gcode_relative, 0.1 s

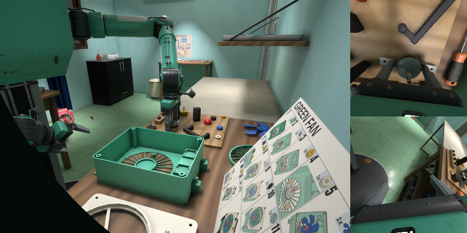R 268 -3 792, -13 81 -57, 60 52 61, 110. L 529 292 797, 1 0 -100, 9 -100 0, 76. Base. Camera 922 -406 1153, -44 82 -37, 88 47 -1

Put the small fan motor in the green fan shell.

T2 G91 G1 X-0.3 Y-0.3 Z-0.2 A0.0 B0.0 C0.0 S36.0
